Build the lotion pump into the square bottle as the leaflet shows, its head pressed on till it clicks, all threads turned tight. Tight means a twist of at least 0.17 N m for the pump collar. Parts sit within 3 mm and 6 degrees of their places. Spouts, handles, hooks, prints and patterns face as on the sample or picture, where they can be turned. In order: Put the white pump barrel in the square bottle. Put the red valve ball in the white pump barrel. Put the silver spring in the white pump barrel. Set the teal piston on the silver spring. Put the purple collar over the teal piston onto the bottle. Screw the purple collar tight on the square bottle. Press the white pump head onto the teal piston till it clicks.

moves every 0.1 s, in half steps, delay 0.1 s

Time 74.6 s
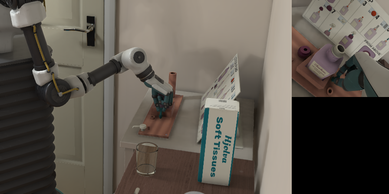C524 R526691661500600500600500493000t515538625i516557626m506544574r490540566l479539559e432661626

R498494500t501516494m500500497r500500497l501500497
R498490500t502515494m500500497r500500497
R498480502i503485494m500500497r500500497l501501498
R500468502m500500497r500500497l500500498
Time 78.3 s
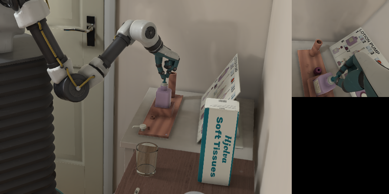C524 R529663674503600506586494551000t516539624i517556625m506545563r490543556l478542551e448655622

hold
R496500501498500498500
R496504503496500498500
R496506503
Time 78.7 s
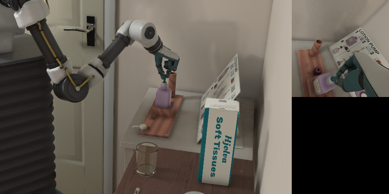C524 R529663674504600505586494551000t517539624i517556625m506545563r490543556l478542551e448656622

R498506502
R498504500500500498500
R498502500
hold
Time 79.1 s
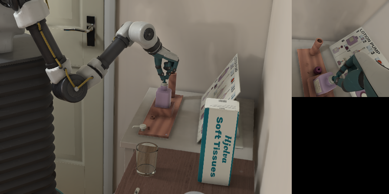C524 R528664674505600504586493551000t517539624i517556625m506545563r490543556l478542551e446656623

hold
Rt501507497i501492497
Rt501500500i500499500
Rt500498500i500502500
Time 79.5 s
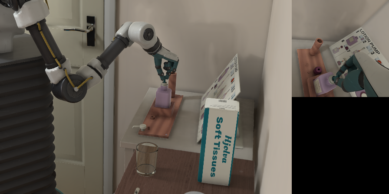C524 R528664674505600504586493551000t517539624i517557625m506545563r490543556l478542551e446656623

Rt500496500i500504500
Rt499493500i499506500m500500502r500499502l500499501
Rt499493500i498506500m500499506r500498505l500500503
Rt499496500i499502500m500499504r500499504l500499503
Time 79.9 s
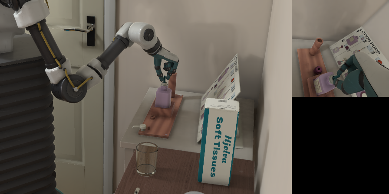C524 R529665674505600504586494551006t516532625i516563626m506545565r490542558l478541552e446656623

Rt499499500i499500500m500499507r500498506l501497504
R498490502r500499505l501498505
R498478500m500500505
R498468500r500500502
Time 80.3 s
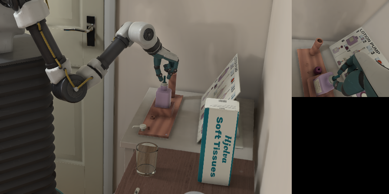C524 R528664674505600504586494551007t515531625i515563626m506544572r490540564l479539557e446656623

R496466500m500500502r500500502l500500502
R496474501
hold
hold
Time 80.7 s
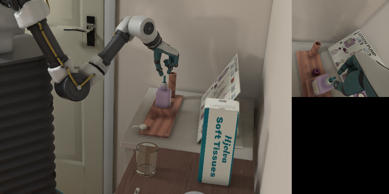C524 R528659674505600504586493551007t515531625i515563626m507544574r490541566l478539560e448655624

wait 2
Rt500496501i500506501m499500504
Rt499483502i501519502m499504521
Rt500468501i503531501m498526543
Rt500463498i505532499m499551545
